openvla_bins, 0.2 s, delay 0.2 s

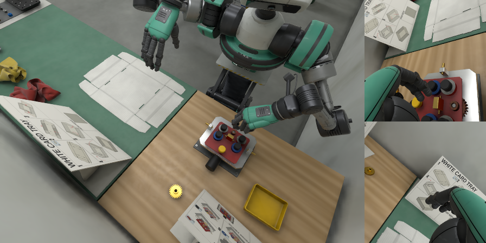R -50 -207 581, -3 49 87, -54 73 -42, 96, tips 15 -12 123, 21 106 124, 4 106 125, -13 107 122, -28 104 102. L 229 15 670, -2 49 87, 100 8 -2, 38, tips 15 -20 125, 24 -73 126, 6 -73 125, -10 -40 66, -22 -39 59. Base. Camera 766, 3 -49 -87

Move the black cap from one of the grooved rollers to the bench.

128 128 128 128 128 128 255 128 128 128 128 128 128 128 128 128 128 128 128 128 128 128 116 122 132 127 142 153 102 128 128 128 128 128 128 128 128 128 128 128 128 128 128 128 128 128 128
